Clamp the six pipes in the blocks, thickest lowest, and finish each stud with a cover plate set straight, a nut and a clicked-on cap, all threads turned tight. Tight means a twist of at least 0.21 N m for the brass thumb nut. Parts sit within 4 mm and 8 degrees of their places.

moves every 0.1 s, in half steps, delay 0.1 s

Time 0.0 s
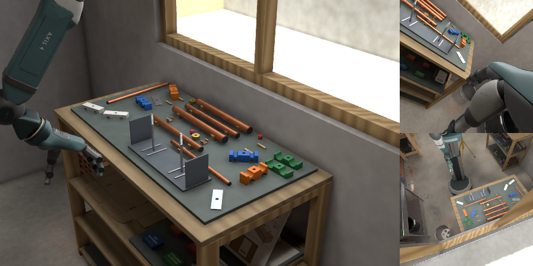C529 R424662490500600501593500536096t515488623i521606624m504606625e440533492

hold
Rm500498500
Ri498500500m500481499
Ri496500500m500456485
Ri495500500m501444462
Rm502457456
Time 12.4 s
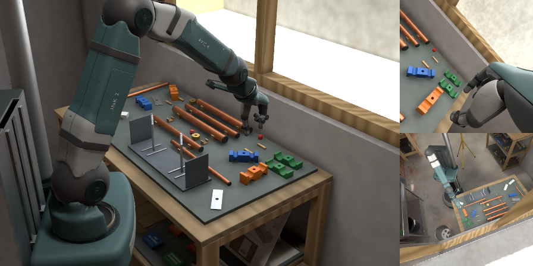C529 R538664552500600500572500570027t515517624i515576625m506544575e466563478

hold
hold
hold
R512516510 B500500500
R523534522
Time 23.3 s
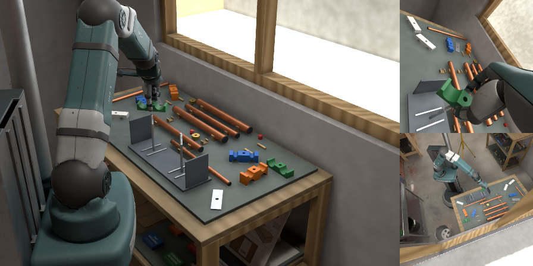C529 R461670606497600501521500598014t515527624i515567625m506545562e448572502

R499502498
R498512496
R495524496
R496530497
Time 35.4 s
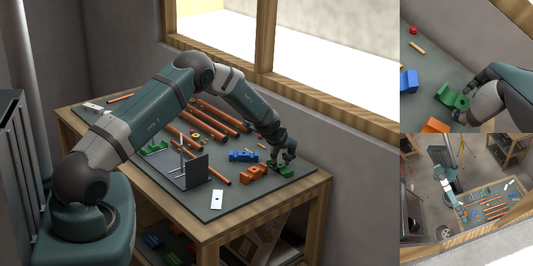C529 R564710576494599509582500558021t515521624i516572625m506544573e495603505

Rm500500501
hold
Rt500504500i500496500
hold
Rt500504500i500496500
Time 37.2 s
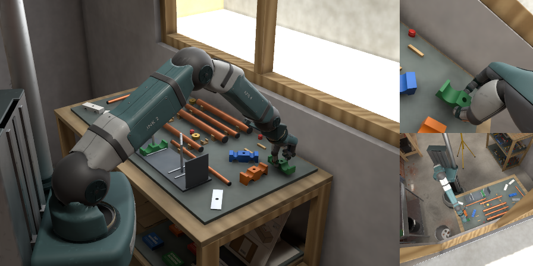C529 R564706575494599509582500557014t515526624i515567625m507544569e495600503

R512454410500512500500m500500497
R514456402498514501500
R514458402498514501500m500500497
R514458402498516501500
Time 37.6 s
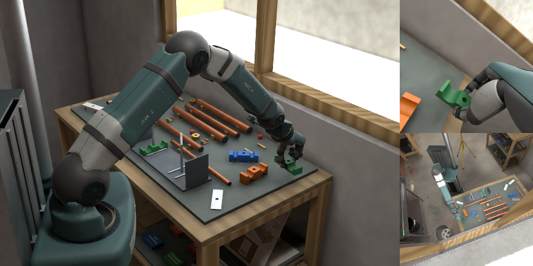C529 R566696557495599509587500550014t515526624i515567625m507544565e493587493

R515458400500516500500
R515458400500516500500m500501499
R516458401498516501500
R516458401498516501500
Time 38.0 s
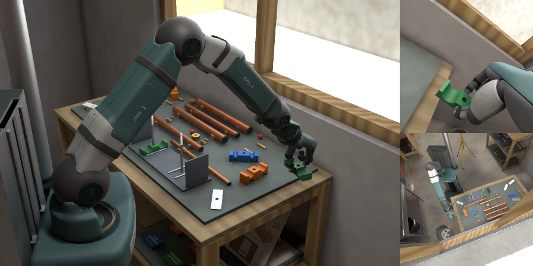C529 R569687537497599510592499539014t515526624i515567625m507544563e489577482

R517458399498518501500
R517458399500518500500
R515458400500518500500
R513460400498518501500
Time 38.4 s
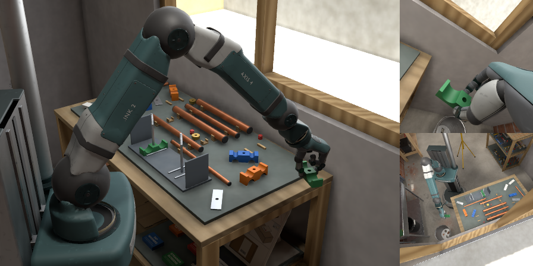C529 R572678516498599510596499527014t515526624i515567625m507545563e484570472

R515458400498520501500
R515458400500520500500
R515460404498518501500
R512468419498516501500
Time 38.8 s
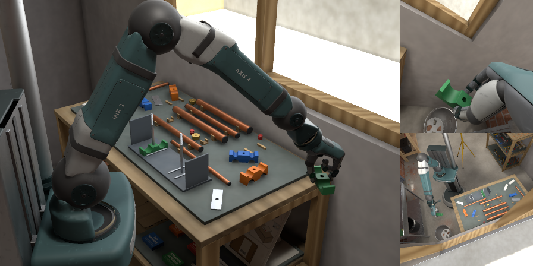C529 R575669496499599511599500514014t515526624i515567625m507545563e479565463

R510476441500512500500
R505488466
hold
R502500495498500501500
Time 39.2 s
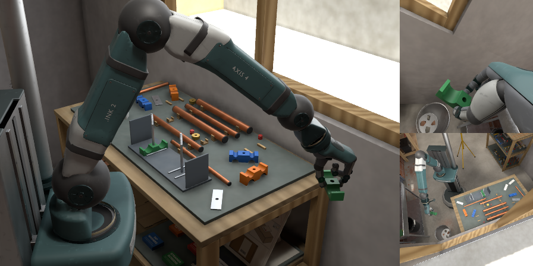C529 R576664484500599511600500505014t515526624i515567625m507545563e476563459

hold
hold
hold
B500500495
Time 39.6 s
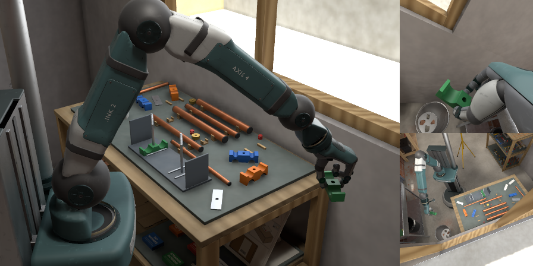C529 R577664483499599510600500505014t515526624i515567625m507545563e476563459

B500500487
B500500476
B500500467
B500500458
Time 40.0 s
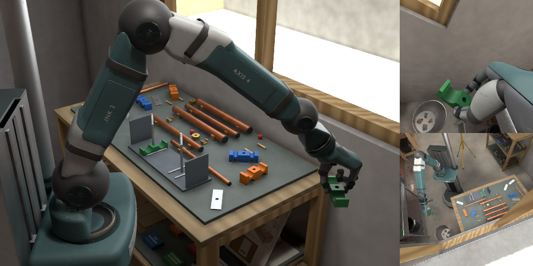C529 R578664476500599510600500500014t515526624i515567625m507545563e476563457

B500500450
R499500498 B500500442
R501500497 B500500435
B500500429
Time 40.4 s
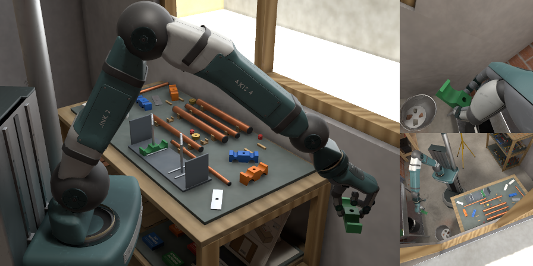C529 R580664452501599510599500485014t515526624i515567625m507545563e477563450

B500500425
B500500421
R499498498 B500500419
B500500417
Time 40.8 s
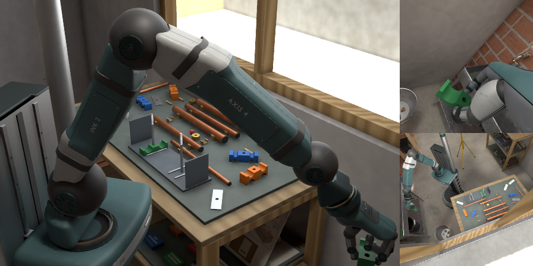C529 R577664417504599510593500463014t515526624i515567625m507545563e476563438

Rt502510498 B500500416
B500500417
B500500419
B500500423
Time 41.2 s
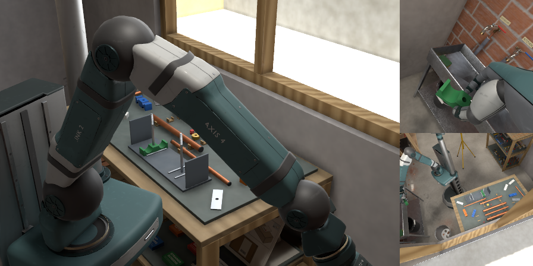C529 R564664381506599508581500442014t516526624i515567625m507545563e471563426

B500500426
B500500432
B500500438
R500500500 B500500445
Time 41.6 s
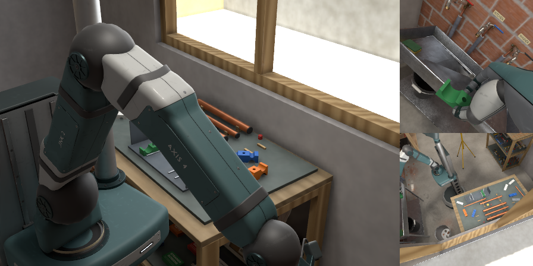C529 R546664353507599507567500426014t516526624i515567625m507545563e465563417

B500500453
R501500502 B500500461
B500500471
B500500480
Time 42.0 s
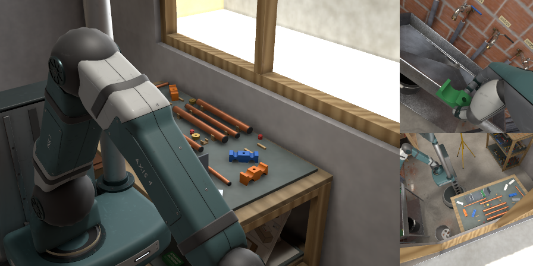C529 R533664338508599506557500418014t516526624i515567625m507545563e460563411

B500500490
R501500502 B498500497
B493500500
B487500501
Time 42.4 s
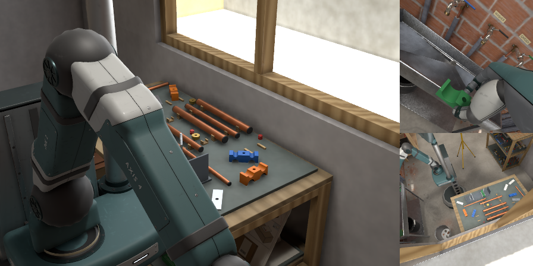C529 R530664336509599506555500416014t516526624i515567625m507545563e458563410

B480500501
B472500500
R498498501 B466500500
B460500500
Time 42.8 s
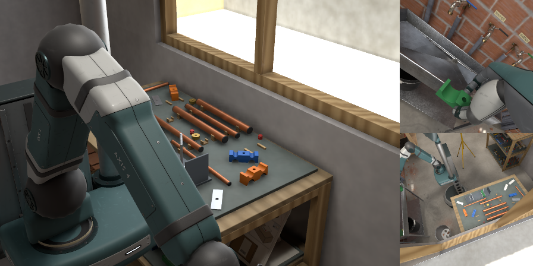C529 R524664344508599506555500416014t516527624i515567625m507545563e453563417

B454500500
B448500500
B444500500
B440500500
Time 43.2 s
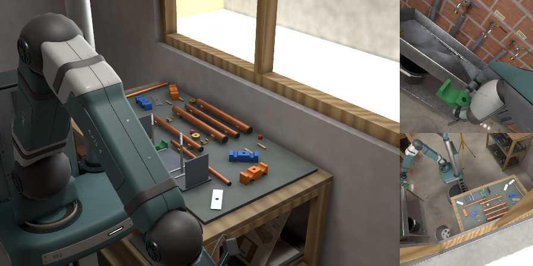C529 R512664360508599506555500416014t516526624i515567625m507545563e442563432

B436500500
B432500500
B429500500
B427500499
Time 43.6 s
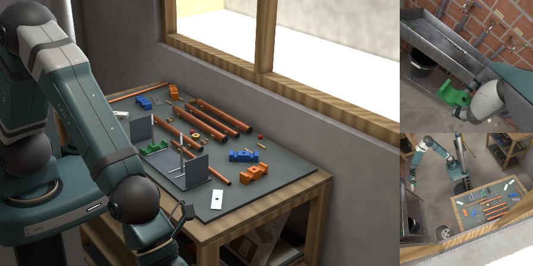C529 R495664382509599506555500416014t516526624i515567625m507545563e426563453

B427500499
B425500500
Rt500509498 B425500500
B426500500
